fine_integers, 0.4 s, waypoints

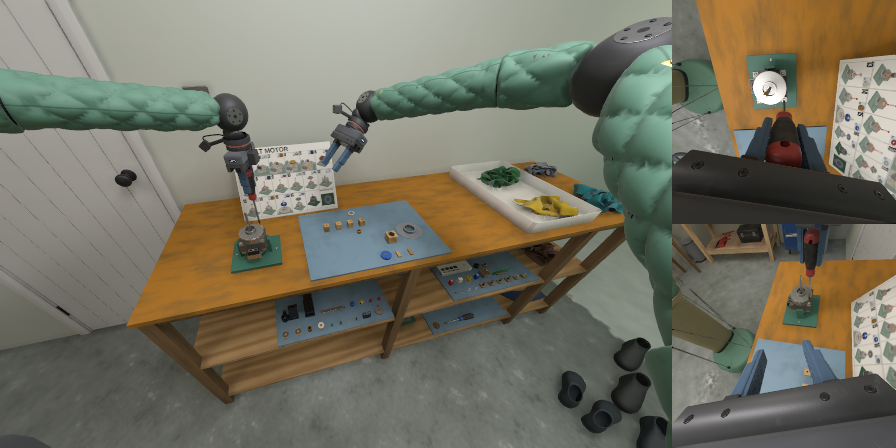R 819 75 1161, -46 55 -70, 77 64 0, 50. L 743 322 1113, 0 0 -100, 100 4 0, 33. Camera 152 10 1461, 77 6 -63, 7 -100 0
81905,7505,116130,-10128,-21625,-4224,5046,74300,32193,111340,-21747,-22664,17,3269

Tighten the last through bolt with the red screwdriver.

81832,7466,116159,-10160,-21617,-4249,5046,74396,31811,111177,-18988,-25039,-20,1840
